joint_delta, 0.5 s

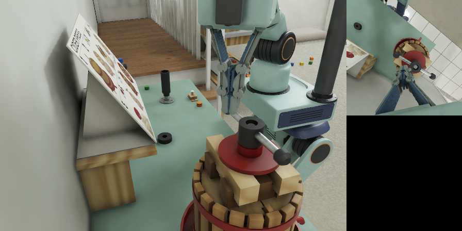R joints -26 31 42 64 -21 91 12, 380 417 1119, 1 0 -100, -78 63 0, 0. Torso joints 287. Base. Camera 555 767 1317, -19 -85 -50, -97 25 -5

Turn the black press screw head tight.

R462513500479492509519562 B500500500
